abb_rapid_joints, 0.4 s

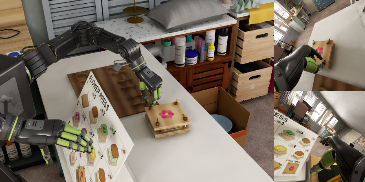R joints 139 58 -115 129 72 -43 57, 450 -117 267, 36 21 -91, 78 46 42, 96, tips 15 -12 123, 21 106 124, 4 107 125, -13 107 122, -28 105 102. L joints 122 91 -118 114 81 -58 17, 433 407 86, -1 -1 -100, -99 16 0, 5, tips 15 -33 125, 21 -61 126, 7 -44 74, -10 -40 66, -21 -39 59. Torso joints 306. Base. Camera 918 -630 870, -39 75 -54, 90 44 -4
T_ROB_R: MoveAbsJ [138.5,58.3,-114.6,129.3,72.1,-42.9,56.8], vmax, fine, tool0;
T_ROB_R: g_MoveTo 96.0;
T_ROB_R: Set_thumb [15.0,-12.4,122.8];
T_ROB_R: Set_index [21.2,105.9,124.1];
T_ROB_R: Set_middle [4.1,106.6,125.2];
T_ROB_R: Set_ring [-12.7,106.7,121.7];
T_ROB_R: Set_little [-28.0,104.7,101.9];
T_ROB_L: MoveAbsJ [122.0,90.7,-118.2,114.1,81.4,-58.1,17.1], vmax, fine, tool0;
T_ROB_L: g_MoveTo 4.5;
T_ROB_L: Set_thumb [15.4,-32.9,124.8];
T_ROB_L: Set_index [21.0,-61.0,125.9];
T_ROB_L: Set_middle [6.6,-43.8,74.2];
T_ROB_L: Set_ring [-9.7,-39.9,65.6];
T_ROB_L: Set_little [-21.1,-39.3,59.2];
Set_torso [305.5];
Set_base [0.0,0.0,0.0];

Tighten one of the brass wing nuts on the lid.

T_ROB_R: Set_thumb [14.3,-12.2,123.3];
T_ROB_R: Set_index [21.2,106.0,124.4];
T_ROB_R: Set_middle [4.1,106.4,125.2];
T_ROB_R: Set_ring [-13.0,106.6,121.8];
T_ROB_R: Set_little [-28.7,105.1,101.9];
T_ROB_L: MoveAbsJ [119.4,90.2,-118.4,108.2,93.6,-54.0,-5.1], vmax, fine, tool0;
T_ROB_L: g_MoveTo 4.9;
T_ROB_L: Set_thumb [14.7,-32.4,124.7];
T_ROB_L: Set_index [20.2,-61.1,125.9];
T_ROB_L: Set_ring [-9.8,-40.0,65.3];
T_ROB_L: Set_little [-20.9,-39.3,60.1];
